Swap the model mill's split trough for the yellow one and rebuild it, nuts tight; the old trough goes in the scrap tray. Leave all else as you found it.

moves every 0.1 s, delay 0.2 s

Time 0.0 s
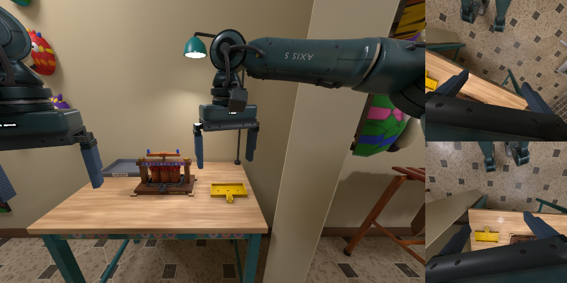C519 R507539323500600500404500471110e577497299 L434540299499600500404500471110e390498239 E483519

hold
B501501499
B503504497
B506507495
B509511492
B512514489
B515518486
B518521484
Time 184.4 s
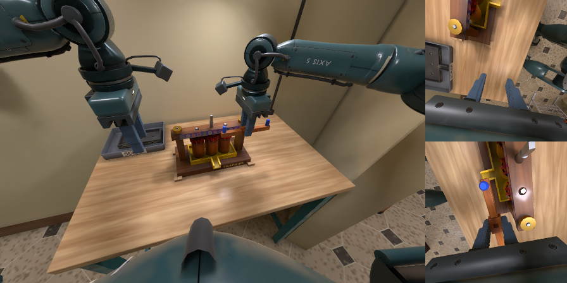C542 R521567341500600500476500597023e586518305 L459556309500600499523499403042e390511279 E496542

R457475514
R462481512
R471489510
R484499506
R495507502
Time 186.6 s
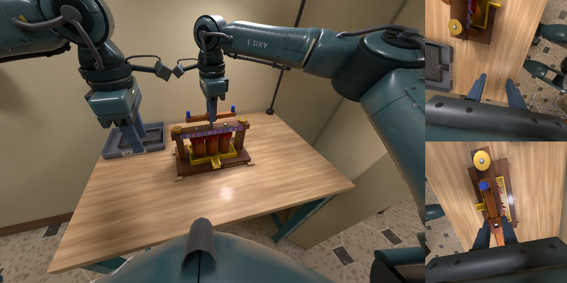C542 R498563347500600500476500597023e564517311 L459556309500600499523499403042e390511279 E496542

R500505500
R500505500
R500500500
hold
hold
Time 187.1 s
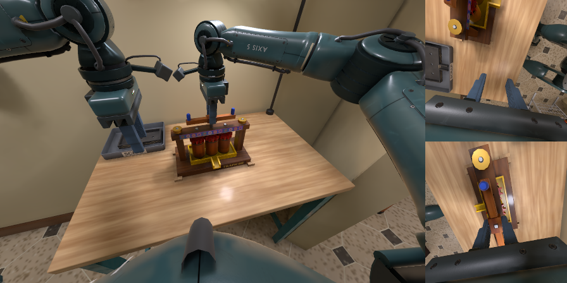C542 R498565348500600501476499597023e564517311 L459556309500600500523500403042e390511279 E496542

hold
hold
hold
R500500500500500500514
hold
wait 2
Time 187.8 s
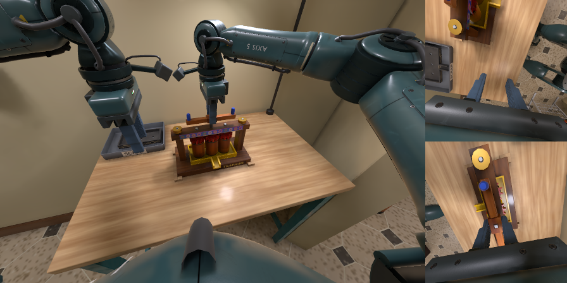C542 R498565347500600500476500597032e564517311 L459556309500600500523499403042e390511279 E496542

hold
hold
R500492500
R500483500
R503472499
R509468497
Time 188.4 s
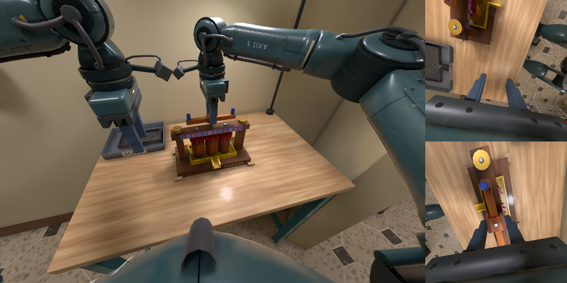C542 R498561347500600500476500597037e563516310 L459556309500600499523499403042e390511279 E496542

R525477491
R541492486
R548501484
R549502483
R549502482
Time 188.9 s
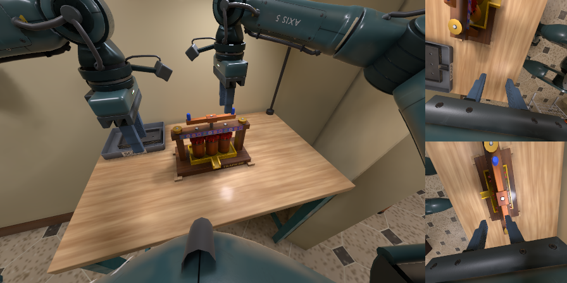C542 R514552342500600501476499597037e578513306 L459556309500600499523499403042e390511279 E496542

R550503482e545505479
R549503483e542505476
R549503483
R549503483
R547503484
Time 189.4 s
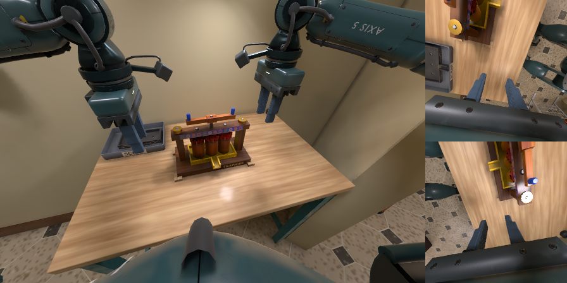C542 R541554333500600501476499597037e603516293 L459556309500600499523499403042e390511279 E496542

R542502485
R533502488
R523501492
R514501496
R507500498
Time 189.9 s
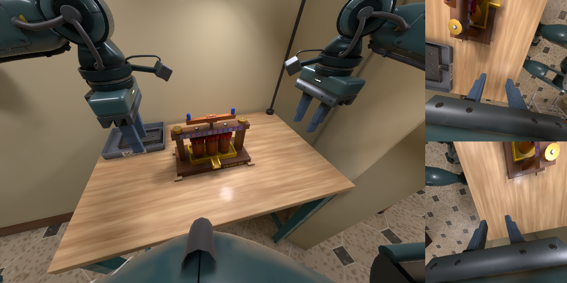C542 R561555325499600500476499597037e618522280 L459556309500600499523499403042e390511279 E496542

hold
hold
hold
hold
hold
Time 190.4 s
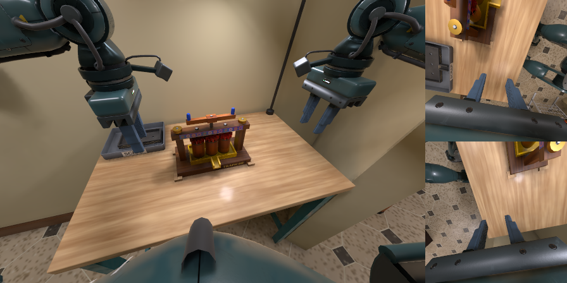C542 R563555325500600500476500597037e619523279 L459556309500600499523499403042e390511279 E496542

hold
hold
hold
hold
hold
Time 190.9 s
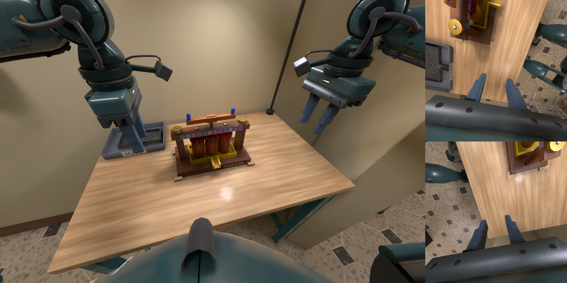C542 R563555325500600500476500597037e619523279 L459556309500600500523499403042e390511279 E496542

done
